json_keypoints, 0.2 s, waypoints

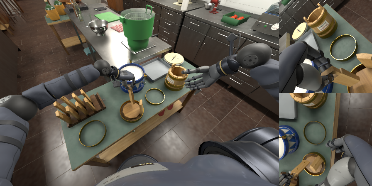R 414 -320 1175, 40 80 -45, 15 -54 -83, 96, tips 15 -12 123, 21 106 124, 4 106 125, -13 107 122, -28 104 102. L 541 -60 1035, 2 -6 -100, -30 95 -6, 6, tips 16 -35 125, 24 -57 125, 8 -56 126, -10 -42 56, -22 -41 51. Base. Head -14 53. Camera 122 -18 1528, 58 -14 -80, -24 -97 0
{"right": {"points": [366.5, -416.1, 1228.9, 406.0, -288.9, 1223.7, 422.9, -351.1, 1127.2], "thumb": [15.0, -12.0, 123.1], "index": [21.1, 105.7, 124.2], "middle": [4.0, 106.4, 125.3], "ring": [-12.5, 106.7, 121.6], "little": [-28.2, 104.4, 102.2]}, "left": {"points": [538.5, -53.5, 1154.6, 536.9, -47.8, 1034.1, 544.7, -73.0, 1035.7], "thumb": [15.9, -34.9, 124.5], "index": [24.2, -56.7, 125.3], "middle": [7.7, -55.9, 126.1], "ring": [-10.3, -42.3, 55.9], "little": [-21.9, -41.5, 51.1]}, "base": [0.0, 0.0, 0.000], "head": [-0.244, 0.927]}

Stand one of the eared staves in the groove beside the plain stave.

{"right": {"points": [366.5, -416.1, 1229.3, 405.9, -288.9, 1224.1, 422.9, -351.0, 1127.6], "index": [21.1, 105.6, 124.3], "middle": [3.9, 106.3, 125.3], "ring": [-12.6, 106.7, 121.6], "little": [-28.2, 104.3, 102.2]}, "left": {"points": [518.4, -93.5, 1149.9, 517.9, -91.6, 1029.5, 523.6, -110.7, 1030.8], "thumb": [17.5, -57.7, 115.5], "index": [21.1, -46.3, 121.3], "middle": [5.7, -43.1, 119.8], "ring": [-10.6, -42.5, 55.5], "little": [-21.2, -40.6, 51.7]}}
